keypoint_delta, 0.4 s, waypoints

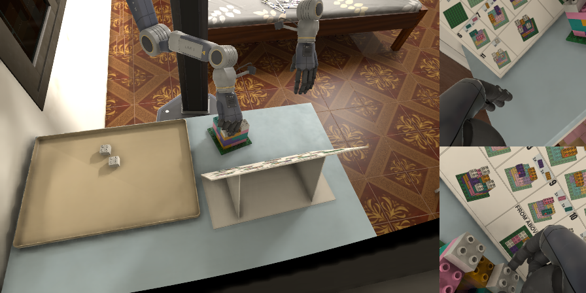R 51 730 548, -19 98 -9, 42 0 -91, 16, tips 16 25 124, 16 67 126, 7 45 63, -10 43 56, -22 42 51. L 311 703 768, 0 100 0, -3 0 100, 96, tips 15 12 123, 21 -106 124, 4 -106 125, -12 -107 122, -28 -104 102. Base. Camera 836, 3 84 55, 100 -4 0

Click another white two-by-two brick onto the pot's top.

R500504500496499509502499495t498495500i499507500m500499505r500498504l500498504 L500500500t500500500i500500500m500500500r500500500 B500500500
